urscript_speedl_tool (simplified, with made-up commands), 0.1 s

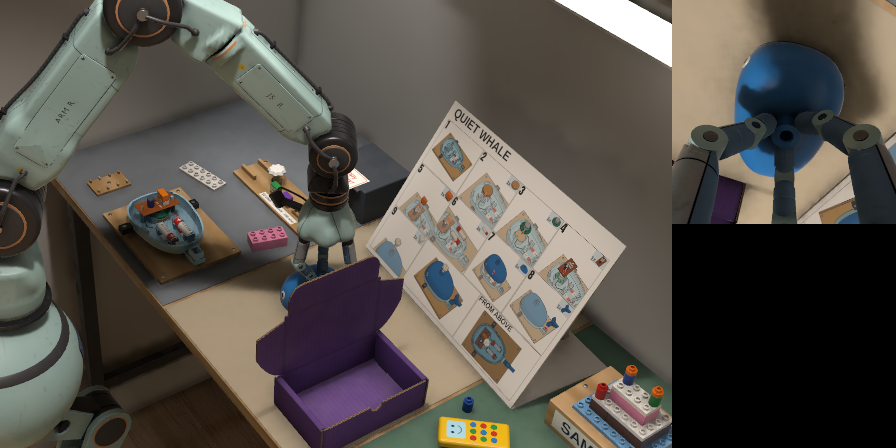R 52 1141 1315, 0 100 0, 86 0 51, 20, tips 0 -16 148, 16 10 147, -17 10 147. Base. Camera 1204, 4 62 78, 100 -6 0

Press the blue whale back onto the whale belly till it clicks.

speedl(in_tool([0.000, 0.000, 0.000, 0.00, 0.00, 0.00]), a=5)
rq_move(250)
set_thumb([0.000, 0.070, -0.049])
set_index([-0.091, -0.051, -0.067])
set_middle([0.090, -0.061, -0.068])
set_base([0.000, 0.000, 0.00])
